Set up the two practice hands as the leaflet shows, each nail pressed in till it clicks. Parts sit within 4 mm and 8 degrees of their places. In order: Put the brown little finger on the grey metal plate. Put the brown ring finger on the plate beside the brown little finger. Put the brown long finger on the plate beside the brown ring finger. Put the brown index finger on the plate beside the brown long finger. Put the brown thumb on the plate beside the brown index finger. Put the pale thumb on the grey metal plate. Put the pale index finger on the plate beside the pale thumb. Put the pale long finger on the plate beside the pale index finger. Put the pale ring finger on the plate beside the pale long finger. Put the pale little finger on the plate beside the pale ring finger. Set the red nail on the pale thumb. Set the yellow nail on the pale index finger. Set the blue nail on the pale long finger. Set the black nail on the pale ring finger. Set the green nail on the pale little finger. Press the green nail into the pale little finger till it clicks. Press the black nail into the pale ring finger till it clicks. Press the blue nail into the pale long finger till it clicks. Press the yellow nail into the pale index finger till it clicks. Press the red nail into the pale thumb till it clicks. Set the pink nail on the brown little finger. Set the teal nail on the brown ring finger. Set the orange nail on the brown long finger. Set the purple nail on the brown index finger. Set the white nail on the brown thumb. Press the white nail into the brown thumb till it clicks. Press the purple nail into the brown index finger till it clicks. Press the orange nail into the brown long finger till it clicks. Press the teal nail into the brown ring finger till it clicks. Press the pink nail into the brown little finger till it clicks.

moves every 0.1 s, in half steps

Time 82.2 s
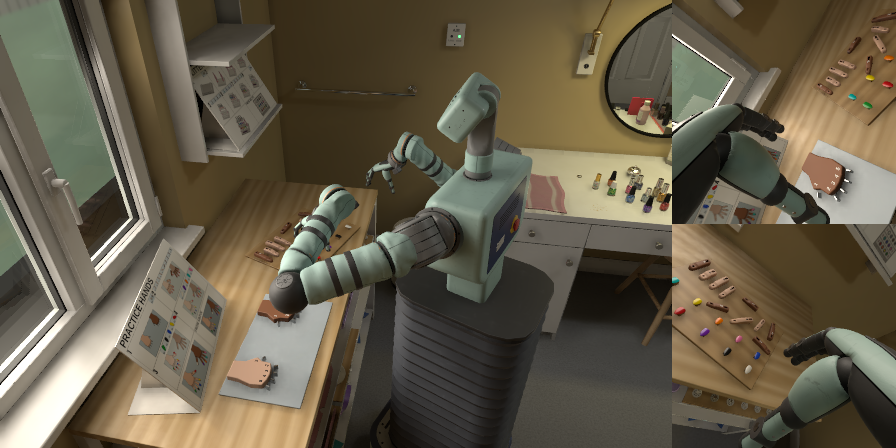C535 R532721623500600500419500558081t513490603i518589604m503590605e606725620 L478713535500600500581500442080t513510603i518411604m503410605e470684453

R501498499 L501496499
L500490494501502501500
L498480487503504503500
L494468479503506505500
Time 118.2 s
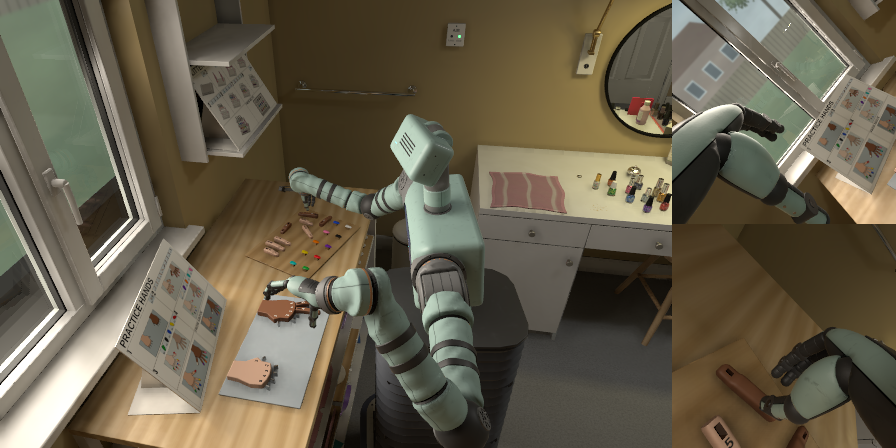C535 R465771672500600500531500595021t512523605i518556606m504557605e526739620 L473668425463591519580542458080t513510603i518411604m503410605e548692377

hold
hold
R500498500
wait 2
R503508500t500498500i500502500m500501500
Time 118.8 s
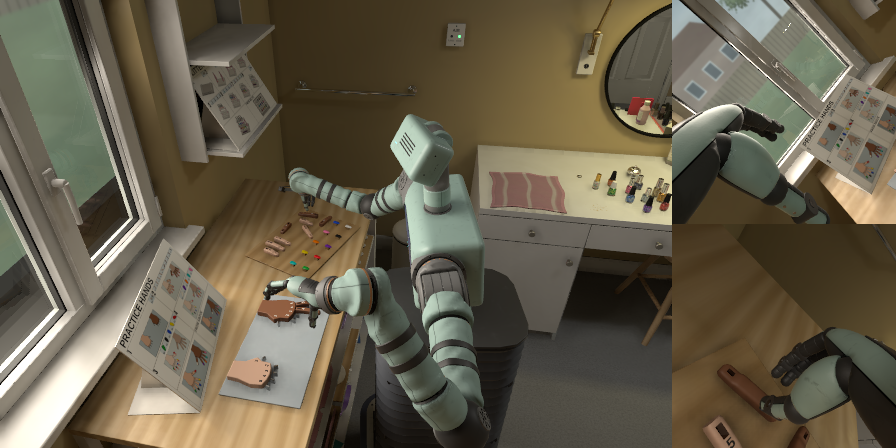C535 R465771672500600500531500595021t512523605i518556606m504557605e526739620 L473668426463591519580542458080t513510603i518411604m503410605e548692377

R504520501t500495500i500505500m500504500
R504530501499500499500
R504534501
R503530500
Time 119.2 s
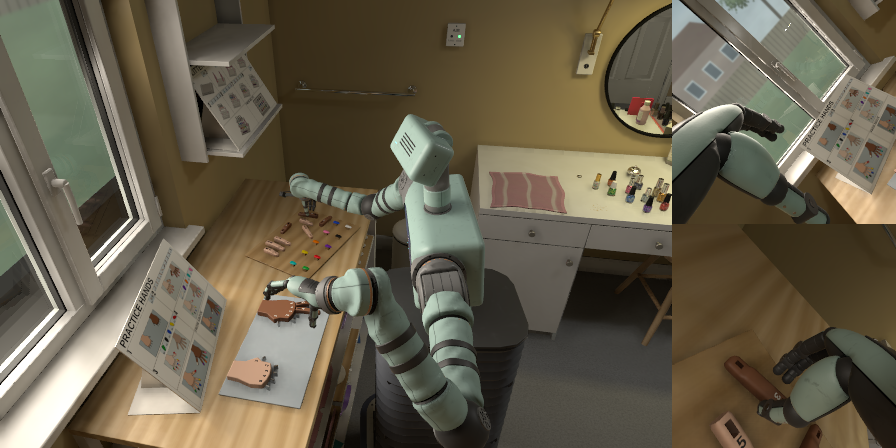C535 R466778672501600499531500595029t512518605i518560606m504560605e527739620 L473668426463591519580542458080t513510603i518411604m503410605e548692377

R501520499
R501508499
hold
R501498501
hold
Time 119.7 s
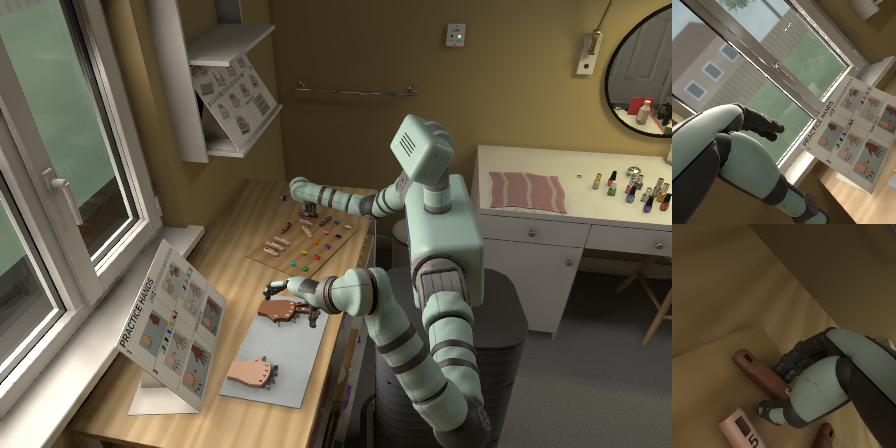C535 R466781672500600500531500595030t512518605i518560606m504561605e527740620 L473668425463591519580542458080t513510603i518411604m503410605e548692377

hold
Rt500504500i500496500m500497500
Rt500506500i500493500m500495500
Rm500495500
Rt500505500i500493500m500495500
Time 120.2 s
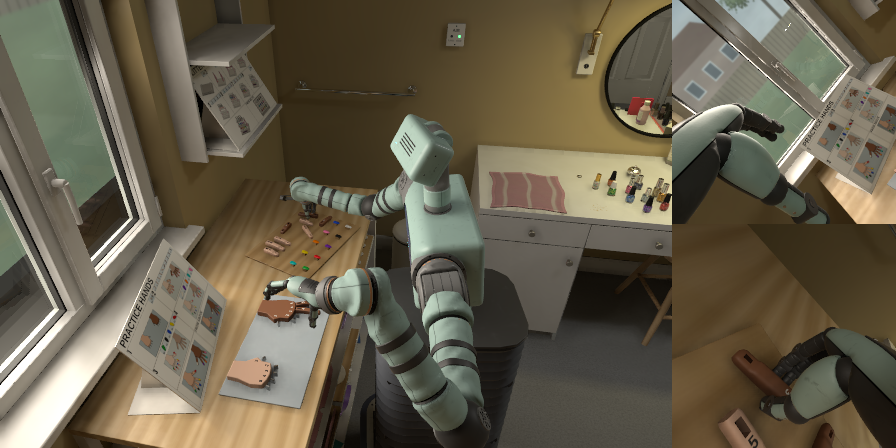C535 R466781672500600500531500595019t512523605i518554606m504556605e527740620 L473668425463591519580542458080t513510603i518411604m503410605e548692377

Rt500504500i500493500m500495500
Rt500504500i500493499m500495500
Rt501500500i500498499m500495500
Rt501504499i500495499m500499500
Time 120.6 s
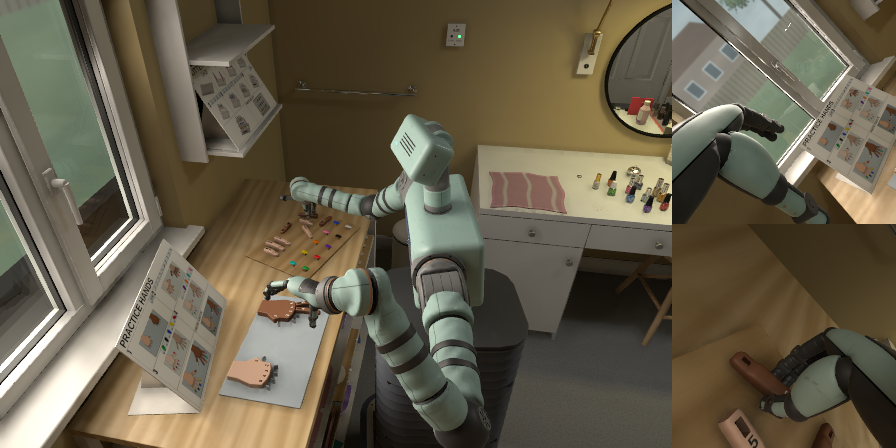C535 R466781672500600500531500595015t512523605i518551606m504551606e527740620 L473668425463591519580542458080t513510603i518411604m503410605e548692377

Rt501509497i499493498m500499499
Rt501514496i499491497m500498498
Ri499491497
hold
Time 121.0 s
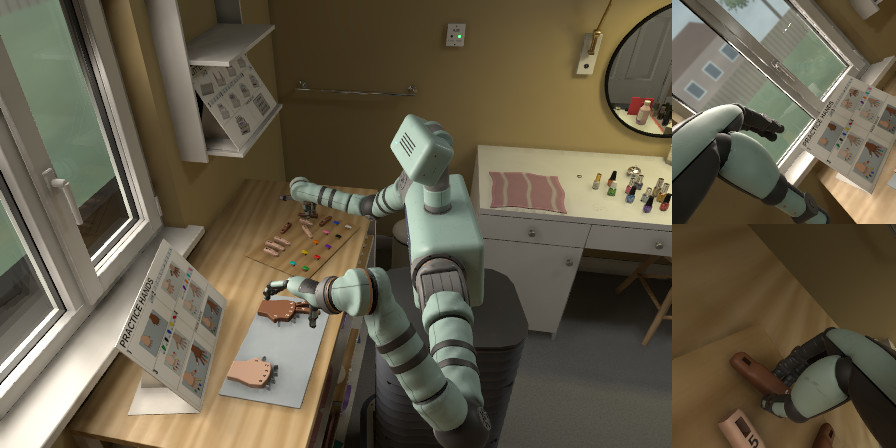C535 R466781672500600500531500595014t512525604i518550606m504552605e527740620 L473668425463591519580542458080t513510603i518411604m503410605e548692377

hold
R503482500m500497499
R501466499500498500500e502496507
R504460493500492500500
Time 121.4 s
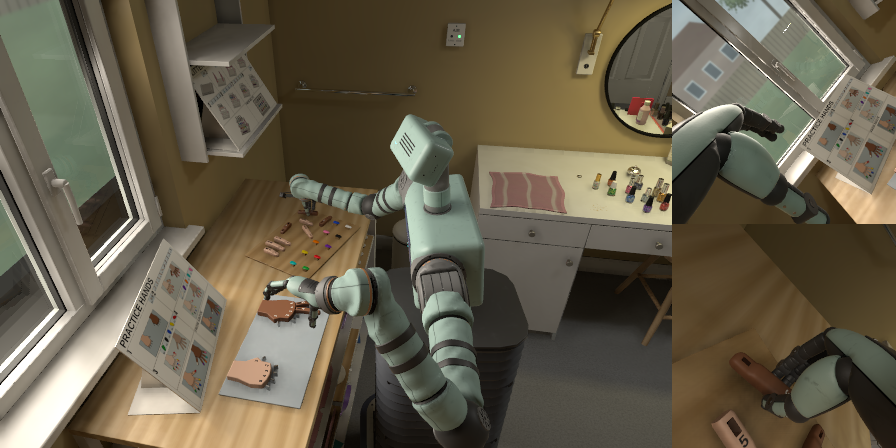C535 R466776672500600500530500595014t512525604i518550606m504552605e528739620 L473669426463591519580542458080t513510603i518411604m503410605e548692377

R508458485500482500500
R514462469500474500500
R517472454500468500500
R519480448500464500500
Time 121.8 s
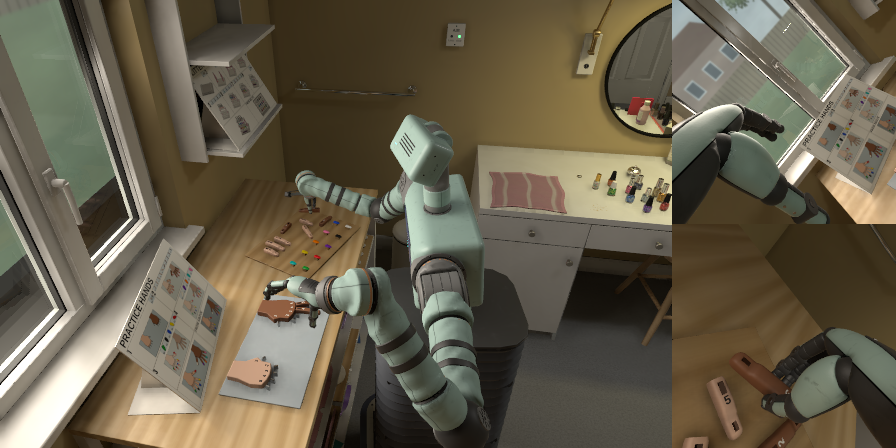C535 R468769664500600500508500600014t512525604i518550606m504552605e535743620 L473668426463591519580542458080t513510603i518411604m503410605e548692377

R519484445500462500500e552516501
R518490444499462499500e551512503
R516492442499464499500e545510500
R515494441499464499500e543506500
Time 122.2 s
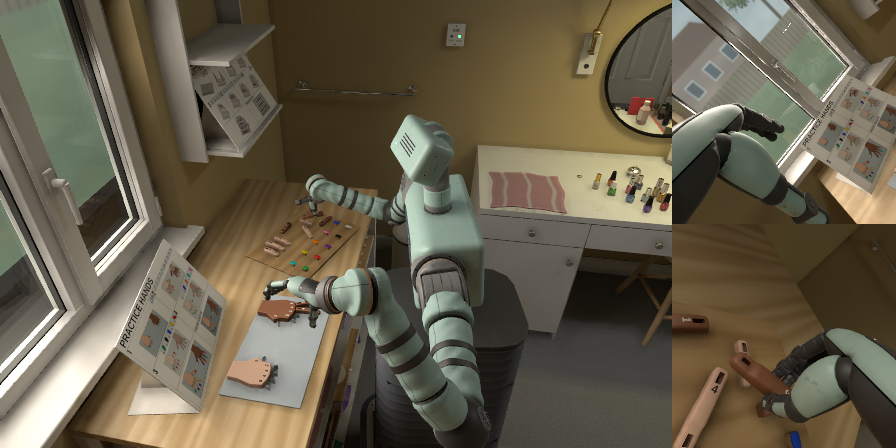C535 R472767651500600501480499598014t512525604i518550606m504552605e547746620 L473668426463591519580542458080t513510603i518411604m503410605e548692377

R515494441497462500500
R513494440497462500500
R510496440499462499500
R508496440499462499500
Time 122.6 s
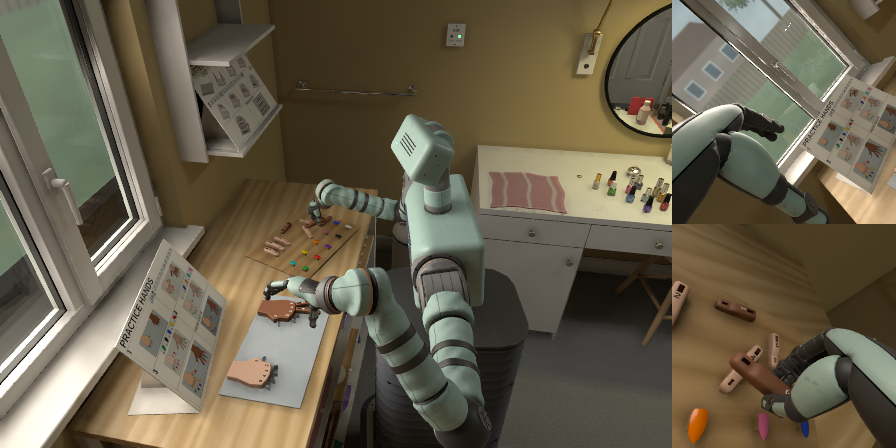C535 R474766637500600501452499588014t512525604i518550606m504552605e555747621 L473668425463591519580542458080t513510603i518411604m503410605e548692377

R506496442497464500500
R505498440499464501500e525492511
R505500440500462500500
R505498440499462499500
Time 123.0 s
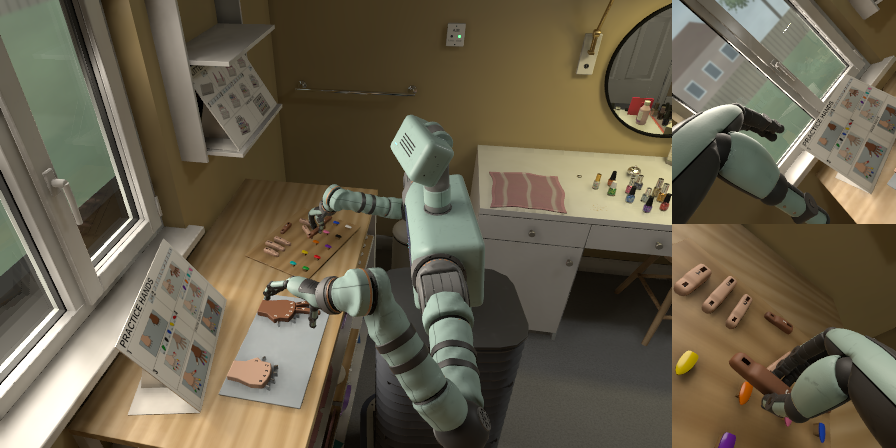C535 R475766624500600501429499571014t512525604i518550606m504552605e561746623 L473668425463591519580542458080t513510603i518411604m503410605e548692377

R503498439497462500500
R501498439497462500500
R502500440499462499500
R501500442500462500500
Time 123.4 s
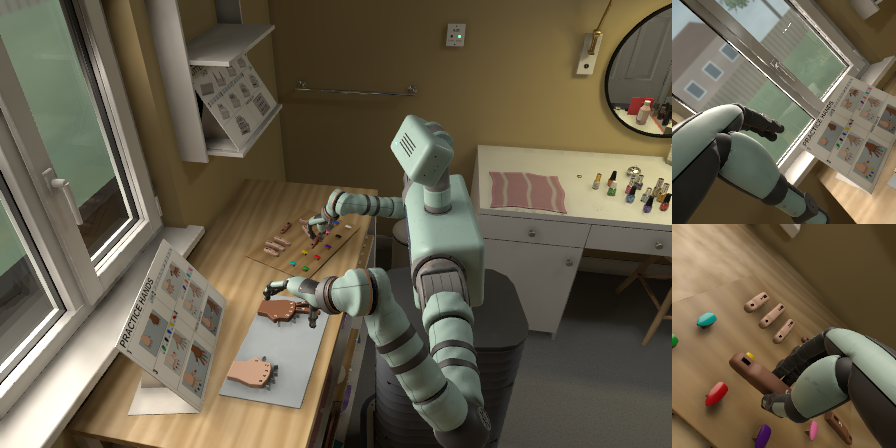C535 R476766610500600501412500547014t512525604i518550606m504552605e563744624 L473669425463591519580542458080t513510603i518411604m503410605e548692377

R499500441499464501500
R498500439497464500500
R498500439497462500500
R499500441497462500500
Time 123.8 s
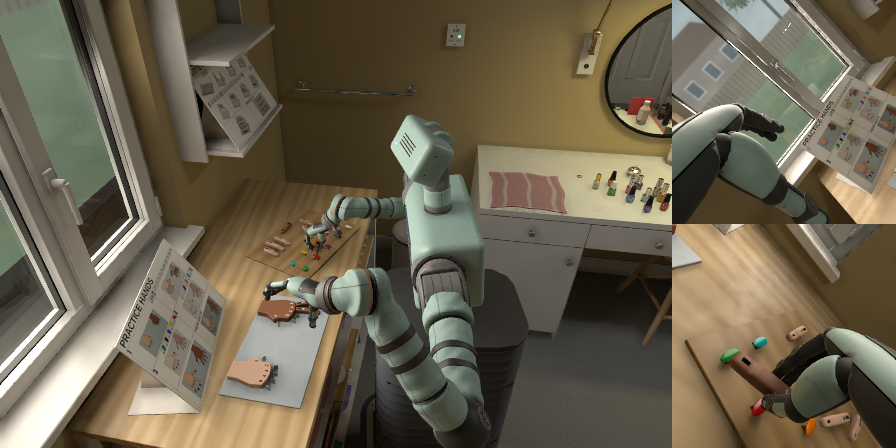C535 R475767596500600501402500520014t512525604i518550606m504552605e561744625 L473669425463591519580542458080t513510603i518411604m503410605e548692377

R499500441500462500500
R496500441500462500500
R495500439497462500500
R495500439497462500500
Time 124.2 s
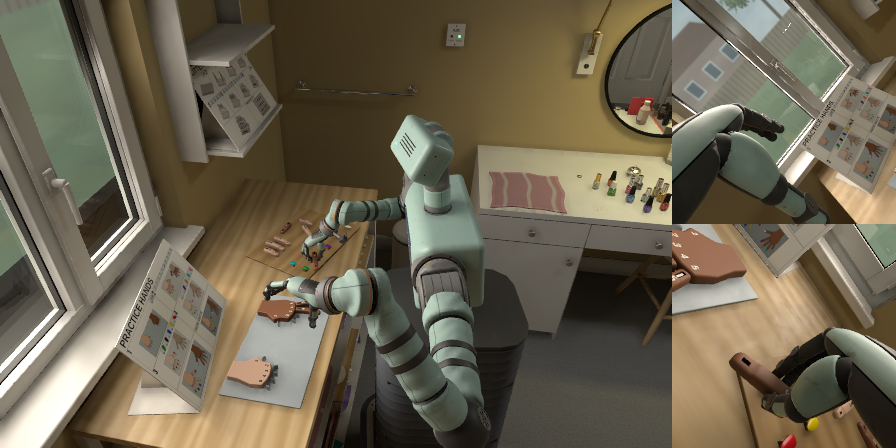C535 R474768583500600501400500491014t512525604i518550606m504552605e557743625 L473669425463591519580542458080t513510603i518411604m503410605e548692377

R496500441497464500500
R496502441497464500500
R494502441500462500500
R494502441500462500500
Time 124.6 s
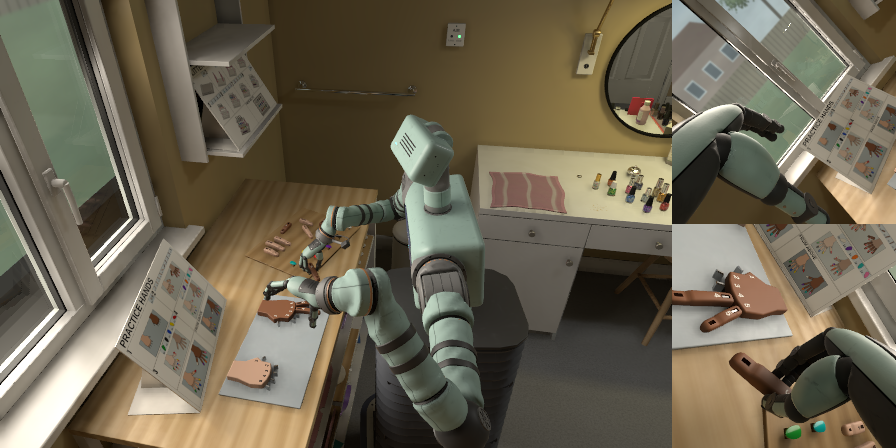C535 R472768569500600501407500463014t512525604i518550606m504552605e549744624 L473668425463591519580542458080t513510603i518411604m503410605e548692377

R494502441497462500500t503512497
R494502441497462500500
R491502441499464499500
R491500441500464500500
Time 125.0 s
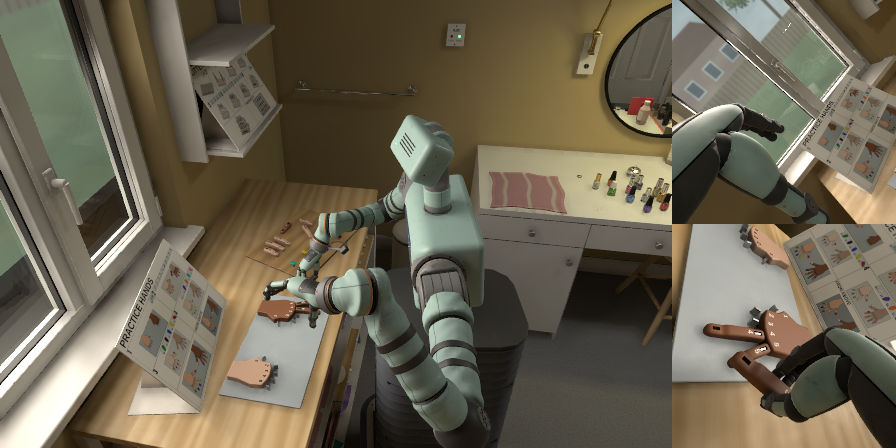C535 R471770556500600501421501438013t513525605i518551606m504552605e539744621 L473668425463591519580542458080t513510603i518411604m503410605e548692377

R494502441499462501500e457506476
R494502441497462500500e459506471
R492502442499464499500
R494502444500464500500
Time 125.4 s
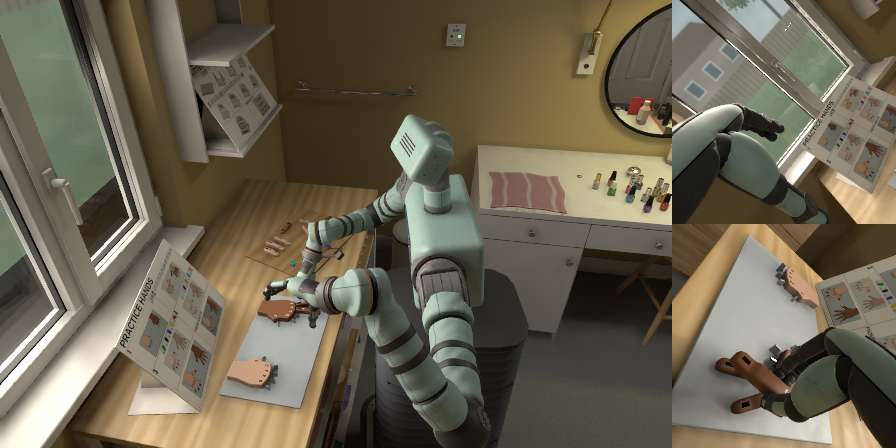C535 R469771542500600500442501418013t513525605i518551606m504552605e529745615 L473668425463591519580542458080t513510603i518411604m503410605e548692377

R492502445499464501500
R493500451499468501500
R496500459500474500500
R498498472499482499500
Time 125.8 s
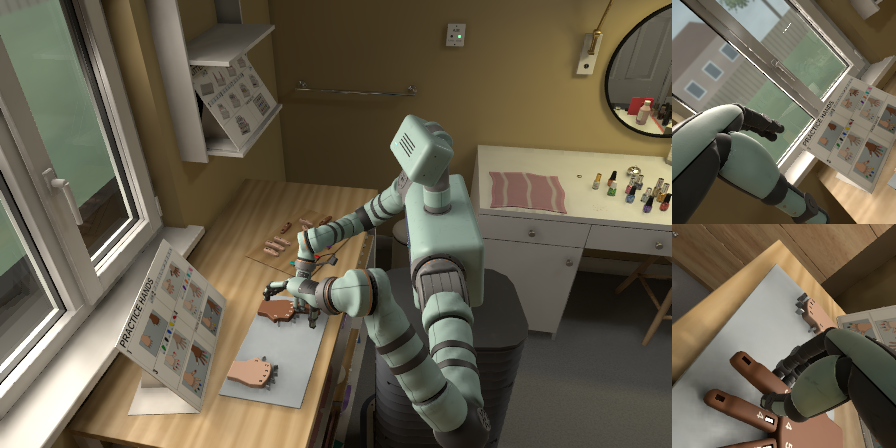C535 R467772531500600501463501407013t513525605i518551606m504552605e520744609 L473669425463591519580542458080t513510603i518411604m503410605e548692377

R499498480497488500500
R501498490499494501500
R501496499500498500500
hold
